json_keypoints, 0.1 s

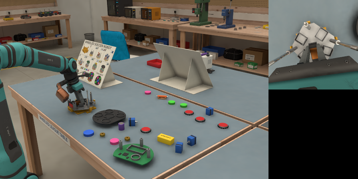R 505 272 50, 26 1 -97, 7 -100 0, 23. Base. Camera -100 -1189 670, 52 78 -34, 82 -56 -4
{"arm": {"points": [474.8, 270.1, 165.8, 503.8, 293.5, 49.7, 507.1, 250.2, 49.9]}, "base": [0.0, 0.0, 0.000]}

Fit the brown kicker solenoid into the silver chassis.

{"arm": {"points": [474.3, 268.3, 165.3, 503.4, 300.3, 49.6, 507.7, 242.0, 49.3]}, "base": [0.0, 0.1, 0.000]}
